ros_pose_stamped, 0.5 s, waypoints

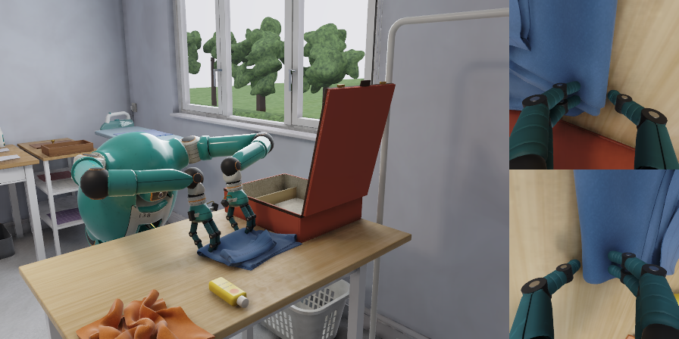R 530 -61 27, 20 2 -98, 97 11 21, 40, tips 0 -29 146, 12 28 146, -12 28 146. L 512 130 27, 20 3 -98, -97 -10 -21, 39, tips 0 29 145, 12 -28 147, -12 -28 146. Base. Camera 1547 -903 624, -66 71 -25, 73 68 -1
right_pose: {position: {x: 0.5300, y: -0.0613, z: 0.0268}, orientation: {x: 0.664, y: 0.741, z: 0.076, w: 0.070}}
right_gripper: {position: 0.0399}
right_thumb: {thumb_x: 0.0000, thumb_y: -0.0290, thumb_z: 0.1456}
right_index: {index_x: 0.0115, index_y: 0.0278, index_z: 0.1465}
right_middle: {middle_x: -0.0115, middle_y: 0.0281, middle_z: 0.1464}
left_pose: {position: {x: 0.5121, y: 0.1297, z: 0.0271}, orientation: {x: -0.740, y: 0.665, z: -0.067, w: 0.078}}
left_gripper: {position: 0.0395}
left_thumb: {thumb_x: 0.0000, thumb_y: 0.0289, thumb_z: 0.1454}
left_index: {index_x: 0.0115, index_y: -0.0277, index_z: 0.1468}
left_middle: {middle_x: -0.0115, middle_y: -0.0277, middle_z: 0.1465}
base: {forward: 0.0000, left: 0.0000, turn_left: 0.000}

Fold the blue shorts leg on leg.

right_pose: {position: {x: 0.5303, y: -0.0612, z: 0.0229}, orientation: {x: 0.664, y: 0.741, z: 0.073, w: 0.067}}
right_thumb: {thumb_x: 0.0000, thumb_y: -0.0291, thumb_z: 0.1455}
right_index: {index_x: 0.0115, index_y: 0.0280, index_z: 0.1465}
right_middle: {middle_x: -0.0115, middle_y: 0.0280, middle_z: 0.1473}
left_pose: {position: {x: 0.5133, y: 0.1299, z: 0.0206}, orientation: {x: -0.740, y: 0.665, z: -0.067, w: 0.078}}
left_gripper: {position: 0.0396}
left_thumb: {thumb_x: 0.0000, thumb_y: 0.0290, thumb_z: 0.1454}
left_index: {index_x: 0.0115, index_y: -0.0278, index_z: 0.1468}
left_middle: {middle_x: -0.0115, middle_y: -0.0279, middle_z: 0.1464}
base: {forward: -0.0002, left: 0.0000, turn_left: 0.000}
